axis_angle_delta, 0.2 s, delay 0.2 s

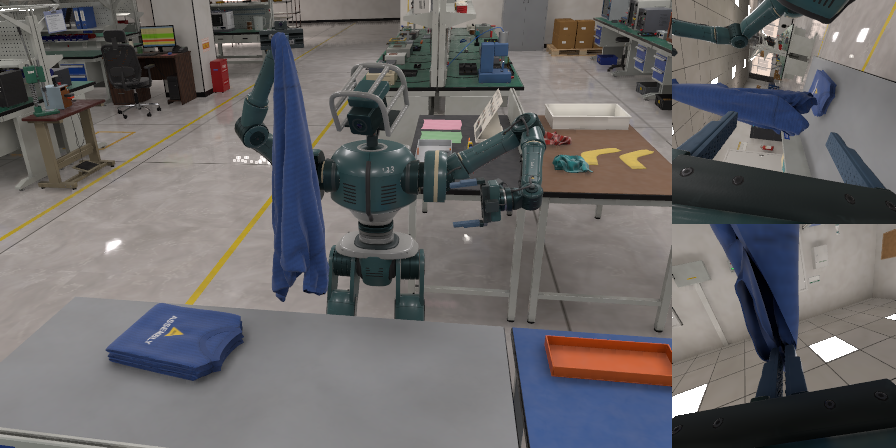R 480 -156 1717, 96 26 7, -27 96 0, 5. L 328 276 1239, 11 -99 -11, 0 11 -99, 110. Base. Camera 1876 243 1875, -89 -18 -41, -18 98 -4

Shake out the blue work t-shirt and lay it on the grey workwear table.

right position: 0.0 0.0 0.3; rotation: 0.36 -0.93 0.00 0.7; gripper: 0.7
left position: 0.0 0.0 0.0
base: 0.0 0.0 0.0
